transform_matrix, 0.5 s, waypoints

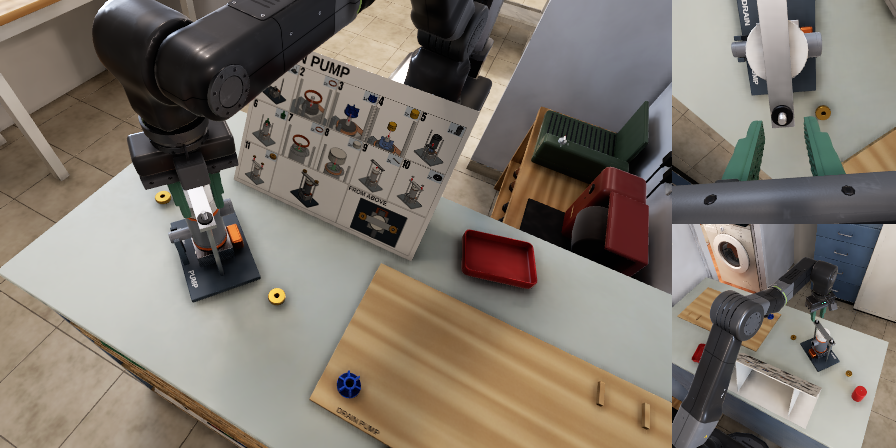R 734 -142 218, 0 1 -100, -81 59 1, 34. Base. Camera 962 153 646, -55 -22 -80, -48 88 9
matrix: -0.587 -0.810 -0.003 0.734 -0.810 0.587 0.006 -0.142 -0.004 0.006 -1.000 0.218; gripper: 0.034
base: 0.000 0.000 0.000

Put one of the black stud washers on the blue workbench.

matrix: -0.591 -0.807 -0.002 0.734 -0.807 0.591 -0.001 -0.145 0.002 0.001 -1.000 0.192
